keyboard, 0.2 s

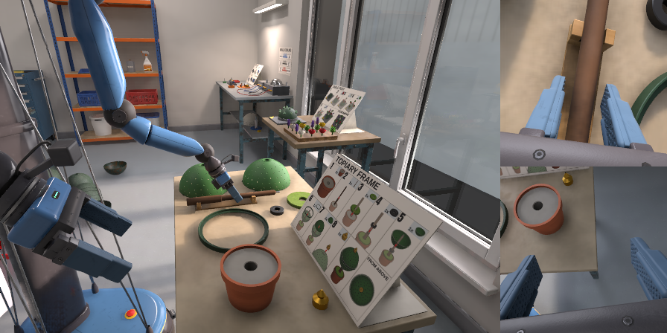R -187 268 339, 66 71 25, 35 0 -94, 94. L -48 565 1028, 55 83 -1, 24 -17 -96, 40. Base. Camera 595, 0 39 92, 100 -1 0

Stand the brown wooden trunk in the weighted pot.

L> x33
